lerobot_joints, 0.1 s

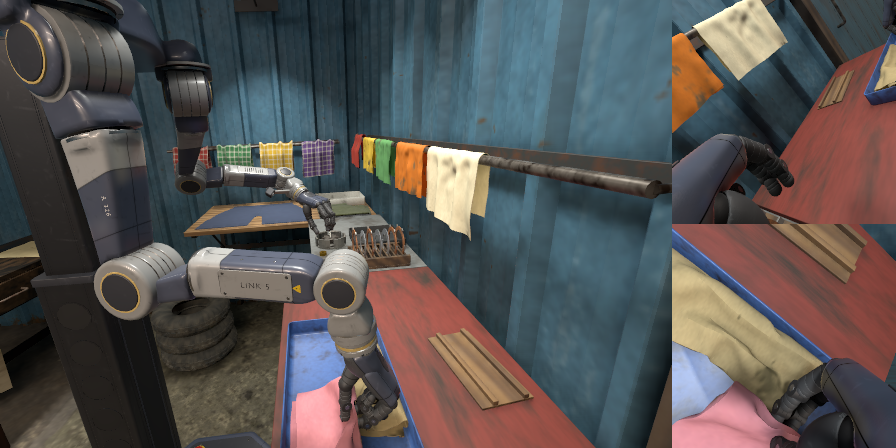R joints 26 10 -10 79 4 -79 -17, 401 -297 861, -47 -1 -88, 88 0 -47, 1, tips 12 40 123, 24 55 124, 5 58 125, -10 43 56, -22 42 51. L joints -69 -40 80 85 100 -60 -84, 403 318 972, 27 -27 -93, -66 65 -38, 45, tips 15 -17 124, 24 -77 125, 6 -77 125, -10 -40 66, -21 -39 60. Torso joints 766. Base. Camera 359 -689 1290, 8 95 -29, 99 -10 -5
{"right_j1.pos": 26.2, "right_j2.pos": 9.8, "right_j3.pos": -10.4, "right_j4.pos": 78.5, "right_j5.pos": 3.8, "right_j6.pos": -79.3, "right_j7.pos": -16.6, "right_grip.pos": 1, "right_thumb_x.pos": 12.4, "right_thumb_y.pos": 40.4, "right_thumb_z.pos": 122.8, "right_index_x.pos": 24.0, "right_index_y.pos": 55.1, "right_index_z.pos": 124.3, "right_middle_x.pos": 5.1, "right_middle_y.pos": 57.7, "right_middle_z.pos": 125.0, "right_ring_x.pos": -9.9, "right_ring_y.pos": 42.8, "right_ring_z.pos": 56.0, "right_little_x.pos": -22.2, "right_little_y.pos": 41.8, "right_little_z.pos": 50.6, "left_j1.pos": -69.3, "left_j2.pos": -40.2, "left_j3.pos": 80.0, "left_j4.pos": 85.2, "left_j5.pos": 100.4, "left_j6.pos": -60.0, "left_j7.pos": -83.7, "left_grip.pos": 47, "left_thumb_x.pos": 14.9, "left_thumb_y.pos": -17.0, "left_thumb_z.pos": 124.0, "left_index_x.pos": 23.5, "left_index_y.pos": -76.7, "left_index_z.pos": 125.2, "left_middle_x.pos": 6.5, "left_middle_y.pos": -76.8, "left_middle_z.pos": 125.3, "left_ring_x.pos": -9.7, "left_ring_y.pos": -40.3, "left_ring_z.pos": 66.0, "left_little_x.pos": -21.0, "left_little_y.pos": -39.4, "left_little_z.pos": 59.7, "t1.pos": 765.7, "forward.pos": 0.0, "left.pos": 0.0, "turn_left.pos": 0.0}

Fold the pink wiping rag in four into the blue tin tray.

{"right_j1.pos": 26.0, "right_j2.pos": 10.5, "right_j3.pos": -10.5, "right_j4.pos": 77.9, "right_j5.pos": 3.9, "right_j6.pos": -79.3, "right_j7.pos": -16.2, "right_grip.pos": 0, "right_thumb_x.pos": 15.9, "right_thumb_y.pos": 44.9, "right_thumb_z.pos": 121.3, "right_index_x.pos": 22.9, "right_index_y.pos": 54.1, "right_index_z.pos": 123.9, "right_middle_x.pos": 6.1, "right_middle_y.pos": 54.7, "right_middle_z.pos": 123.5, "right_ring_x.pos": -9.9, "right_ring_y.pos": 41.3, "right_ring_z.pos": 60.0, "right_little_x.pos": -21.3, "right_little_y.pos": 40.3, "right_little_z.pos": 55.2, "left_j1.pos": -69.3, "left_j2.pos": -40.2, "left_j3.pos": 80.0, "left_j4.pos": 85.2, "left_j5.pos": 100.4, "left_j6.pos": -60.0, "left_j7.pos": -83.7, "left_grip.pos": 47, "left_thumb_x.pos": 15.1, "left_thumb_y.pos": -17.5, "left_thumb_z.pos": 124.1, "left_index_x.pos": 23.5, "left_index_y.pos": -76.8, "left_index_z.pos": 125.1, "left_middle_x.pos": 6.5, "left_middle_y.pos": -76.8, "left_middle_z.pos": 125.2, "left_ring_x.pos": -9.7, "left_ring_y.pos": -40.3, "left_ring_z.pos": 65.6, "left_little_x.pos": -21.2, "left_little_y.pos": -39.4, "left_little_z.pos": 59.4, "t1.pos": 765.7, "forward.pos": 0.0, "left.pos": 0.0, "turn_left.pos": 0.0}
